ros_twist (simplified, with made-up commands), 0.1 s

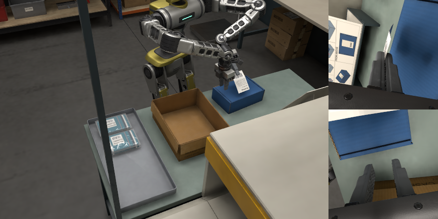R 464 -53 161, 2 10 -99, 98 -20 0, 28. L 453 64 181, 81 -16 -57, -56 12 -82, 0. Base. Camera 1296 -1187 1200, -57 49 -66, 65 76 0

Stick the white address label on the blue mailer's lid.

right_twist: {linear: {x: 0.000, y: 0.000, z: 0.000}, angular: {x: 0.00, y: 0.00, z: 0.00}}
right_gripper: {position: 0.028}
left_twist: {linear: {x: 0.000, y: 0.001, z: -0.128}, angular: {x: -0.04, y: 0.07, z: 0.00}}
left_gripper: {position: 0.000}
cmd_vel: {linear: {x: 0.000, y: 0.000}, angular: {z: 0.00}}
